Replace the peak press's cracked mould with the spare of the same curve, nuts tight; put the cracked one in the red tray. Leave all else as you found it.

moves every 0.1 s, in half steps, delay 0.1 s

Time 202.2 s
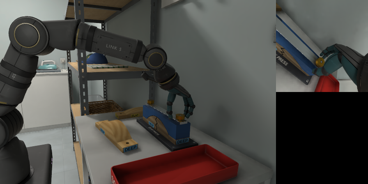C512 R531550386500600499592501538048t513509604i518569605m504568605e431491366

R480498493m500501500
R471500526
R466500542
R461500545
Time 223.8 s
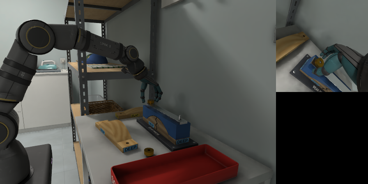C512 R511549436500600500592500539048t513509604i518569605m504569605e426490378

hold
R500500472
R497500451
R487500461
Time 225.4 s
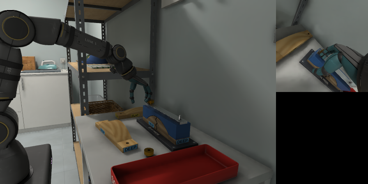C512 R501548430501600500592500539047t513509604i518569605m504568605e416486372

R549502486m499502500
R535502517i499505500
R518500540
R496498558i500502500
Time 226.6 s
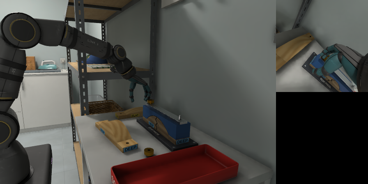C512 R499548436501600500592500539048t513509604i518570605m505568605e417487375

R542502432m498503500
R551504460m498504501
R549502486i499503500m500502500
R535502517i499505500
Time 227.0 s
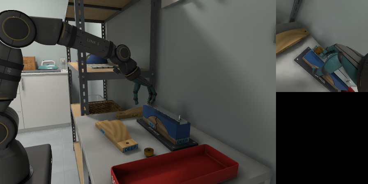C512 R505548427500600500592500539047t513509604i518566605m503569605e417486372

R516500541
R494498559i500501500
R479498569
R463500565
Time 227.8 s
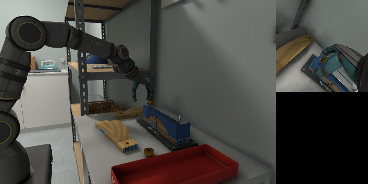C512 R501549439500600499592500538049t513509604i518569605m504571605e420488377

R498498436
R522500430
R542502432
R551504460m498504501
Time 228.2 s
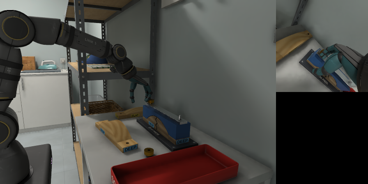C512 R501548430501600500592500539046t513509604i518568605m504567605e416486373

R548502484i500504500m499502500
R534500499m500501500
hold
R506500499
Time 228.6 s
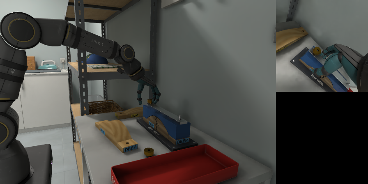C512 R508548427500600500592500539048t513509604i518570605m503570605e419487373

hold
hold
R502500520i500499500
R499500539
R490500559
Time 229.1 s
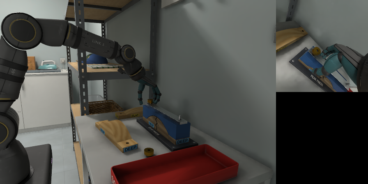C512 R508548427500600500592500538049t513509604i518570605m503570605e420487374

R477498568i501500500
R463500565i502497500
R455498546i502494501
R455500514m501493499
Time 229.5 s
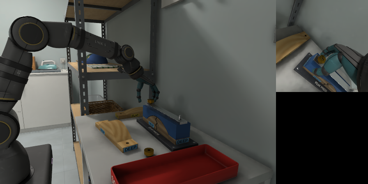C512 R505548438500600499592500538052t513509604i518570605m503576606e421488378

R462500485m501492499
R479498455m500497500
R498498436i499500499m500499500
R522500430
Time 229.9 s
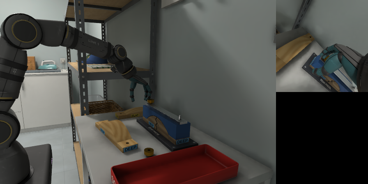C512 R499548437500600500592500539048t513509604i518569606m504569605e417487375

R542502432m498503501
R551504460i500501500m498504501
R549502486m500502500
R534502520
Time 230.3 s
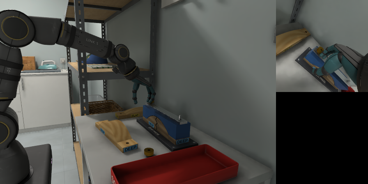C512 R504548427500600500592500539047t513509604i517567605m503569605e417486372

R516500541
R494500559
R478498567
R463498565
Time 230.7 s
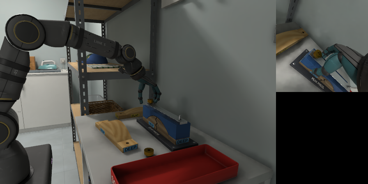C512 R509548431500600499593500538050t513509604i515572605m504570605e421488376

R455498546i502494501m500498500
R456500516m501493500
R462500485i500499500m500492500
R479498455m500497500
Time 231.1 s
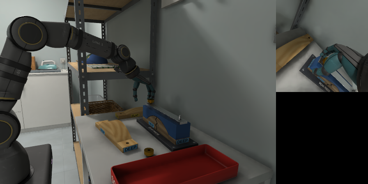C512 R502548440500600499592500538049t513509604i518570606m503571605e420488378

R498498436
R521500428m499501500
R542502432
R551504460m498505500
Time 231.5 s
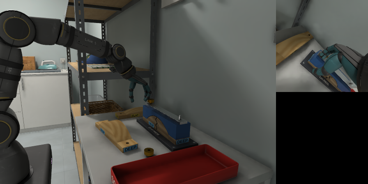C512 R500548432501600500592499539046t513509604i518569605m505566605e415486373

R549502486i500503500m500502500
R535502517i500505500
R516500541
R494500559
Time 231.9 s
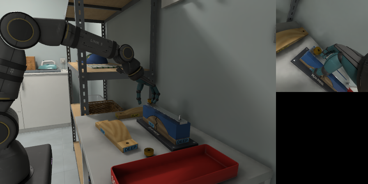C512 R508548428500600500592500538048t513509604i517568605m503570605e419487374

R478498570m500499500
R463500565
R458498544i502494501
R459500512m500493499
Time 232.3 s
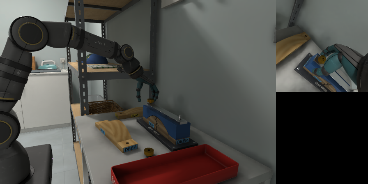C512 R506548438500600500592500538053t513509604i517572605m503575606e421488378

R465500483i500499500m500494499
R479498455m500498500
R498498436m500500501
R522500430m499502501
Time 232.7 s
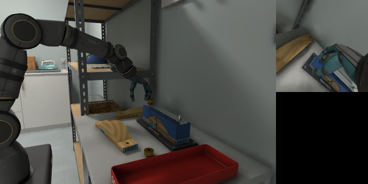C512 R499548437500600500592500539047t513509604i518570605m504567605e417487375

R541502435m499505501
R547502462
R550502488m500501500
R550500511
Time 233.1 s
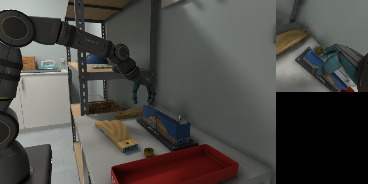C512 R504548427500600500592500539048t513509604i518568605m503570606e416486372

R547500526
R531498542
R514498554
R501498543
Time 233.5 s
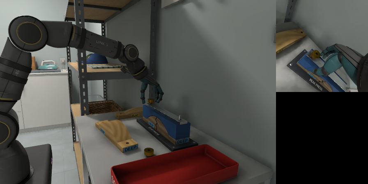C512 R512548430500600499592500538049t513509604i518570605m503570606e423489377

hold
hold
hold
hold
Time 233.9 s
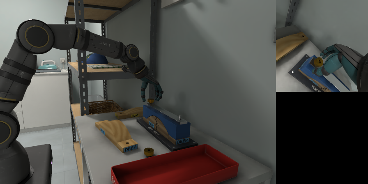C512 R512548436500600499592500539049t513509604i518570605m503570606e425490379

Rt500506500i500494500m500494500
R502500499t500512500i500489500m500488500
Rt500512500i500488500m500488500
Rt500511500i500488500m500488500
Rt500509500i500495500m500494500
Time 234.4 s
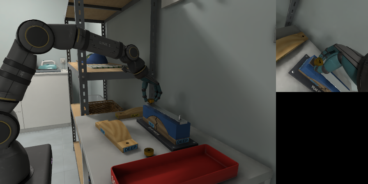C512 R512548436500600500592500539027t513519605i518559605m503559606e425490379

Rt500499500i500499500m500499500
Rt500505498i499496498m500498498
Rt501512496i499491497m500496497
Rt501516496i499489497m500494498
Rt501515496
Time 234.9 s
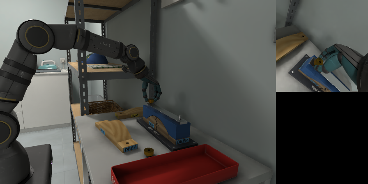C512 R512548436500600500592500539023t513521604i517557605m503556605e425490379

R500494500t501515496i500489497
R502488499m501494498
R502476499
R501462497
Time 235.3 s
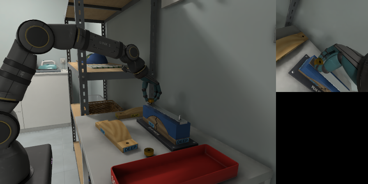C512 R512547436500600500592500539022t513521604i518556605m503556605e425490379

R494462510
R485474534
R476506555
R469542568
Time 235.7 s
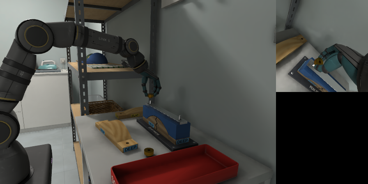C512 R511542438500600500592500538022t513521604i518556605m504556605e424490379

R471574562
R476596551
R483606535
R491602521
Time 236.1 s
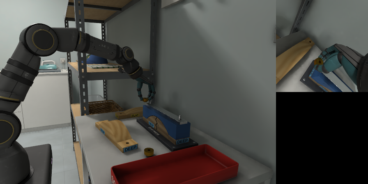C512 R506554449500600499592500538022t513521604i518556605m504556605e425493386

R496586509
R498566504
R500546500
R501528497
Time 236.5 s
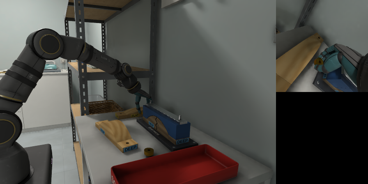C512 R505567451500600499592500539022t513521604i518556605m504556605e427495389

R501514497
hold
R500500500
hold
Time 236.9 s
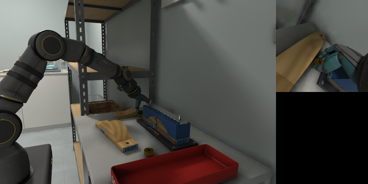C512 R505571451500600500592500539022t513521604i518556605m504556605e427496390

hold
Rt500508498i500495499m500497499
R502496499t500501500i500499500m500499500
Rt500499500i500501500m500501500
R502494499t500499500i500502500m500502500
R499486498t500498500i500502500m500503500
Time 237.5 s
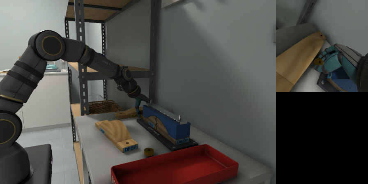C512 R505571451500600499592500539025t513519605i518557605m504556606e427496390

R501474497t500498500i500503500m500503500
R502450495t500492500i500508500m500509500
R506424490i499508500m500509500
R510400481
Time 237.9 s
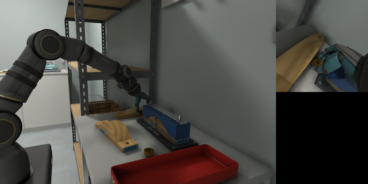C512 R505567451500600499592500539032t513516605i518561605m504561606e427495389

R513388470
R518392455
R526406440i500501500
R536434418
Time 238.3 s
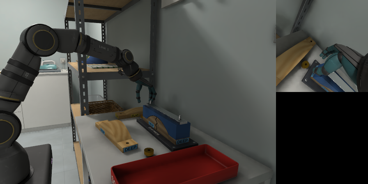C512 R507550447500600500592500539044t513511604i518567605m504568606e425492384

R543458397
R550478385
R551490379
R548498386
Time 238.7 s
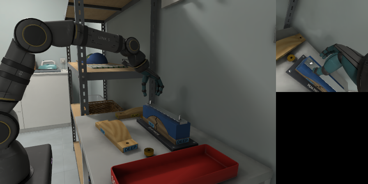C512 R514541429500600500592500539044t513511604i518567605m504568606e424489375

R543504397
R532510427
R520518454
R509520479
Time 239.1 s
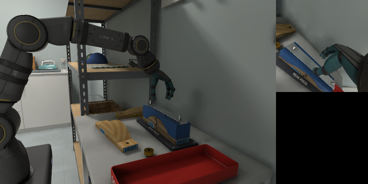C512 R521542413500600500592500539044t513511604i518567605m504568606e425489372

R502516492
R501510497
hold
hold
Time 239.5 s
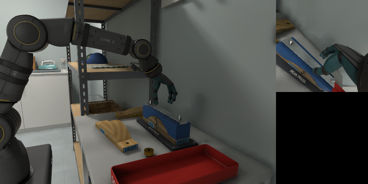C512 R522544412500600500592500539044t513511604i518567605m504568606e426489372

hold
R501508502t500503500i500497500m500497500
R501520502t500504500i500498500m500498500
R501534502501500502500t500509499i500494499m500497499
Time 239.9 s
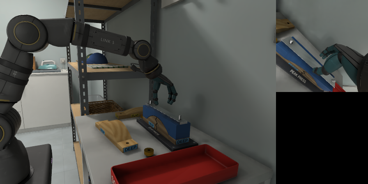C512 R522545412500600500592500538042t513512604i518566605m504567606e426489372

R501542502t500501500i500499500
R501540502t500506499i500495499m500496499
R502532499t499498500i500501500m500499500
R502520499
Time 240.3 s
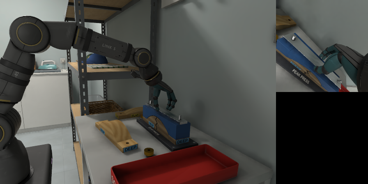C512 R522552412499600500592501538033t513517604i518562605m504563605e427490372

hold
Ri500502501
Rt500498501m500501501
hold
Rt500498501i500503501
Rt500505500i500495500m500495500
Rt500511500i500490500m500489500
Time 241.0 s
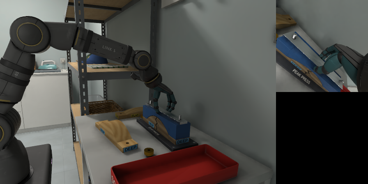C512 R522553412500600500592500539035t513515605i517563605m504563605e427490372

Rt500506499i500496499m500498499
Rt501514497i500491498m500497499
Rt502522493i500488496m500495497
Rt502523493i500487496m500493498
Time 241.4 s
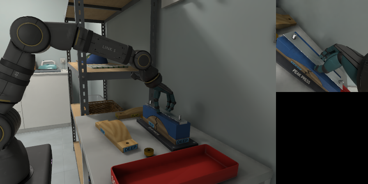C512 R522553412500600500592500539026t513520605i518558605m504559605e427490372

R500502500i499486496m500493498
R500498500500500500500
R500492500m500493498
R500480500
R502466499
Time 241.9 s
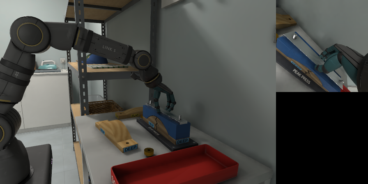C512 R522552412499600500592500539025t512521604i517558605m503558605e427490372

R501452497
R490446499
R469452499
R442470503
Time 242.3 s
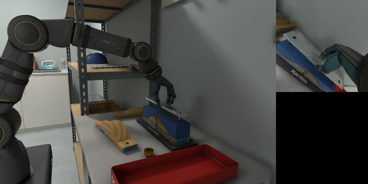C512 R521545412500600500592500538025t512521604i517558605m503558605e426489372

R416498502
R403526504
R405548503
R421570503
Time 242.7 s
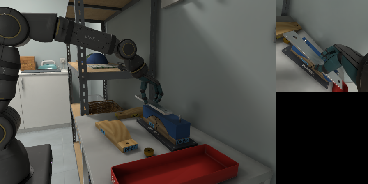C512 R507545413500600500592500538025t512521604i517558605m503558605e415485369

R445592501
R465604499
R479604500
R488590500
